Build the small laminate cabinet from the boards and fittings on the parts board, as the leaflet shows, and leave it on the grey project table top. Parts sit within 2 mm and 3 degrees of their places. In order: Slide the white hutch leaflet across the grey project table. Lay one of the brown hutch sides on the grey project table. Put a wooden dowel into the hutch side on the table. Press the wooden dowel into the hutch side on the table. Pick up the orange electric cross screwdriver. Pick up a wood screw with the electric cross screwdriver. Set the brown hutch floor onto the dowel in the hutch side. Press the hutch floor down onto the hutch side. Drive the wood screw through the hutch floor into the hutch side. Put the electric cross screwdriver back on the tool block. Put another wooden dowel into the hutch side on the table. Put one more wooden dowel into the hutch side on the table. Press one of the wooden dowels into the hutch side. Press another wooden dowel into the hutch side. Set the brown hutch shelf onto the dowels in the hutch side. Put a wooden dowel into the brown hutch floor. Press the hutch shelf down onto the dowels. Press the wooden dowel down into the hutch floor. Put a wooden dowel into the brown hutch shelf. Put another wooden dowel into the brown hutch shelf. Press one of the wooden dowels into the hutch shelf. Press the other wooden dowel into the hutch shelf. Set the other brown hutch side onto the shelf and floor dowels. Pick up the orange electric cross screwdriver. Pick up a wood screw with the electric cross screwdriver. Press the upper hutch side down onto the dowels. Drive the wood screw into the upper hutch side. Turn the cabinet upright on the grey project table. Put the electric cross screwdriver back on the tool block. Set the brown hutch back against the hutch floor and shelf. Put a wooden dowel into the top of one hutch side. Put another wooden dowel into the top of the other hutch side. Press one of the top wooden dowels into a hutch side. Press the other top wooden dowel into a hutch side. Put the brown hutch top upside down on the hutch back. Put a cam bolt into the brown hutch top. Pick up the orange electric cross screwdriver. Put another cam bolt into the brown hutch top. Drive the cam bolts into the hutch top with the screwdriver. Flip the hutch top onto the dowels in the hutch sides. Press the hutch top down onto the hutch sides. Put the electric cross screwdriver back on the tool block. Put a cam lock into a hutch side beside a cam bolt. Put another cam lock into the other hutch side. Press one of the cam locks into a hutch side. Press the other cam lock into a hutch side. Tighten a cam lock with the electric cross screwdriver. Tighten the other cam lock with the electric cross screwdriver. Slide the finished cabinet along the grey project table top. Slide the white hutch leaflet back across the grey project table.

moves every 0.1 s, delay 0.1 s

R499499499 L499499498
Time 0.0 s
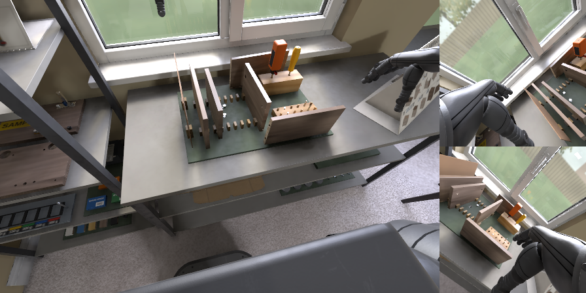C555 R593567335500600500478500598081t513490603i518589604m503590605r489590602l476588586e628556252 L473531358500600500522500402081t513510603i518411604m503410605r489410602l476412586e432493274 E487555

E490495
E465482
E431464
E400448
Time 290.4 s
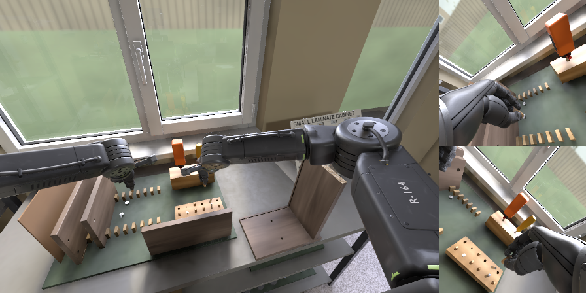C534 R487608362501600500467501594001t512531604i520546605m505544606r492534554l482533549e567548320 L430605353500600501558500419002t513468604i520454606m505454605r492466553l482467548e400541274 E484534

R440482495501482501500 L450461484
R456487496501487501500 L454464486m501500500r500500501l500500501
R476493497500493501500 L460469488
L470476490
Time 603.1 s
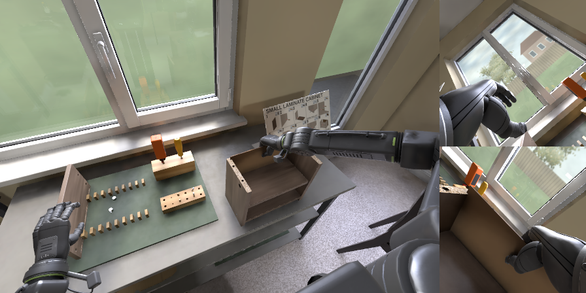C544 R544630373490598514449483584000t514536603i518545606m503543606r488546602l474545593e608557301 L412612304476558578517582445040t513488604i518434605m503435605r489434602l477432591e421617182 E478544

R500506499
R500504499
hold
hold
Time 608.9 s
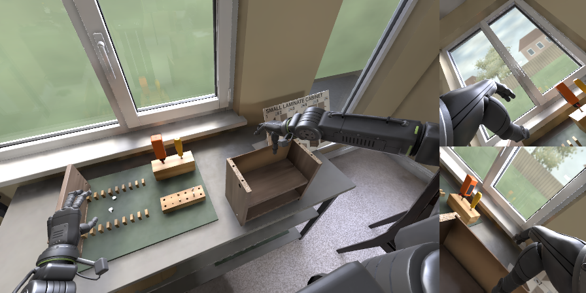C544 R543613374490598514449483584081t512489603i520589604m505590605r492534556l482533550e611554297 L419612311489564576525576440057t513494605i519424606m505424605r492466556l482467551e415617191 E478544

L540517533488511483500t500488500i500511500m500512500
L542520532486513485500t500491500i500511500m500512500
L544523532485514487500t500497500i500511500m500505500
L544525531483515490500t500497500i500506500m500505500
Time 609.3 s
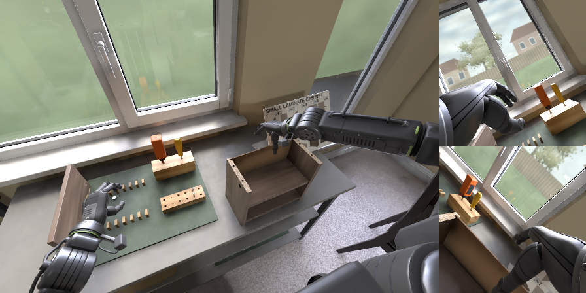C544 R544613374490598514449483584081t512489603i520589604m505590605r492534556l482533550e611554297 L432618322511573567531561428029t513480605i520437606m505439605r492466556l482467551e411619206 E478544

L544527530482515493500t500495499i500503499m500503499e493494554
L543529528481514497500t502480493i499509497m500511496r500500498l501500498e496493555
L540531526481513500500t500496498i500504499m500502499r500499500l501500499
L537533524481513504500t499506501i501499501m500498501r500500501
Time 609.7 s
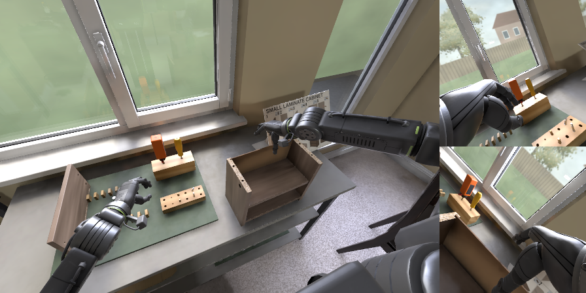C544 R544613373490598514449483584081t512489603i520589604m505590605r492534556l482533550e612554297 L447627332527583548523543413013t513471603i519446604m505446604r492466555l482467550e410618223 E478544

L532535522481511507500r500500501l500500501
L526537521481510510500
L520538520481507513500t500502501i500499500
L514539520483505515500
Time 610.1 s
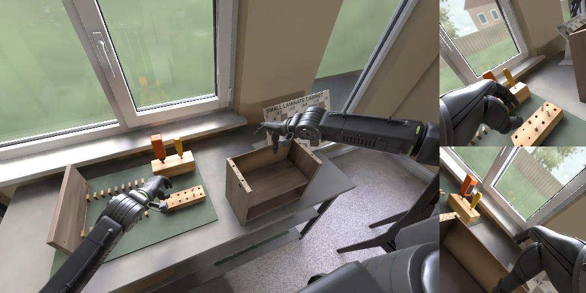C544 R544613373490598514449483584081t512489603i520589604m505590605r492534556l482533550e612554297 L458639339526593525509524403019t512476604i520445605m505445605r492466556l482467550e413615239 E478544

L508539519485502516500
L503538517488500515500
L500533513491499513500
L498526509494499510500
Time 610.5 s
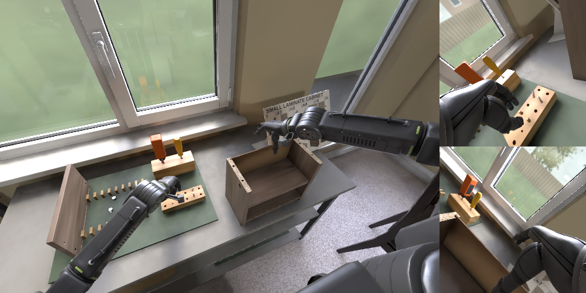C544 R543613373490598514449483584081t512489603i520589604m505590605r492534556l482533550e611554296 L462653345511599507503506400020t512477605i520445605m505445605r492466556l482467550e421613252 E478544

L498517505496500507500
L499510502498500504500
hold
hold
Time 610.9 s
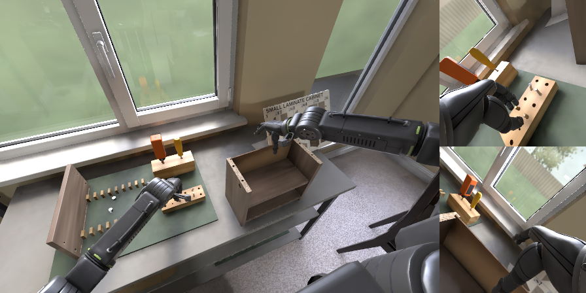C544 R543613373490598514449483584081t512489603i520589604m505590605r492534556l482533550e611554296 L461661348501600500503500400020t512477605i520445605m505445605r492466556l482467550e426612257 E478544

hold
L500507500500500501500
L500515500499500502500
L500520500
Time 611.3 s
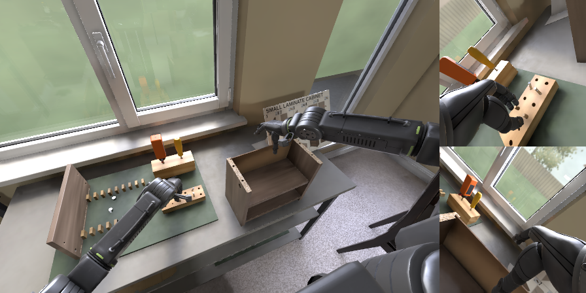C544 R543613373490598514449483584081t512489603i520589604m505590605r492534556l482533550e612554297 L461662348500600500503500400020t512477605i520445605m505444605r492466556l482467550e426612257 E478544

L500519500
L500516499
L500514499
L500509498
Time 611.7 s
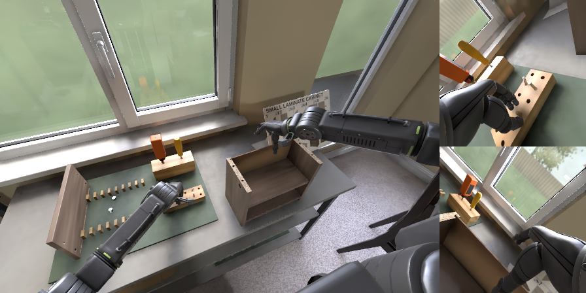C544 R543613373490598514449483584081t512489603i520589604m505590605r492534556l482533550e611554296 L461668348499600499503499400020t512477605i520445605m505445605r492466556l482467550e429612258 E478544

L499506498m500499501
hold
hold
Lt500496500i500502500m500502500
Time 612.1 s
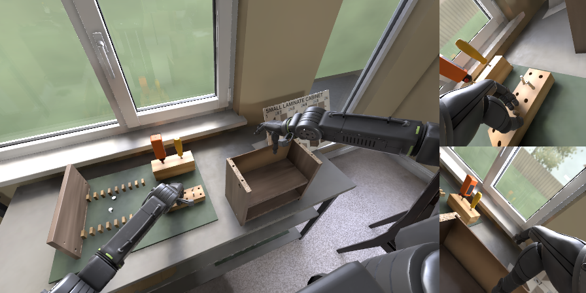C544 R543613373490598514449483584081t512489603i520589604m505590605r492534556l482533550e611554297 L461670349499600500503500400020t512477605i520445605m505445605r492466556l482467550e430613258 E478544

Lt500494500i500504500m500505500
hold
Lt500493499i500505500m500505500
Li500505500m500504500
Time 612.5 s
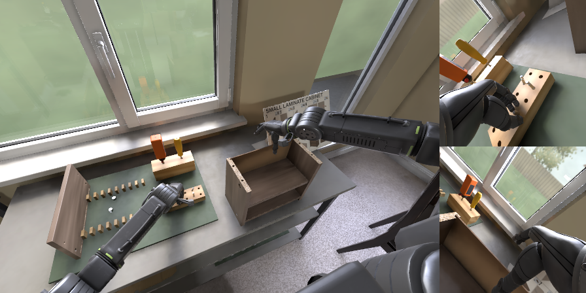C544 R543613373490598514449483584081t512489603i520589604m505590605r492534556l482533550e611554297 L461670349499600500503500400014t512475605i520447605m505449605r492466556l482467550e430613258 E478544

Lt500494499i500505500
Lt501494498i499502499m500502499
Lt501490497i499504498m500503498r500500498l500500498
hold
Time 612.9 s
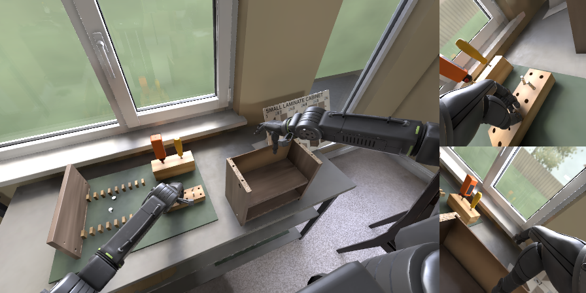C544 R543613373490598514449483584081t512489603i520589604m505590605r492534556l482533550e611554297 L461670349499600500503500400005t513469604i520450605m505453605r492466556l482467550e430613258 E478544

Lr500500497l501500498
Lt500495499m499503499l501500498
Li500501500r500500498
Lr500500498l500500498
